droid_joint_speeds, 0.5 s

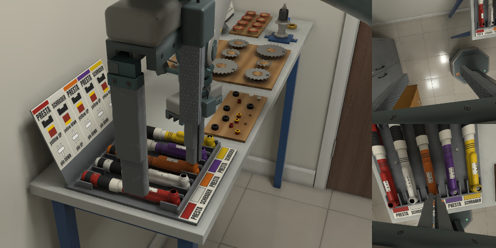R joints 102 6 -109 105 -83 70 -64, 494 68 914, 0 0 -100, -33 -94 0, 5. L joints 15 122 9 112 128 -99 23, 360 500 1252, 0 0 -100, 0 -100 0, 128. Torso joints 694. Base. Camera 179 886 1542, 32 -79 -53, -92 -38 1

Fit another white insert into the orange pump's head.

[0.00, 0.00, 0.00, 0.00, 0.00, 0.00, 0.02, 0.98, 0.00, 0.00, 0.00, 0.00, 0.00, 0.00, 0.00, 0.00, 0.000, 0.000, 0.000, 0.000]
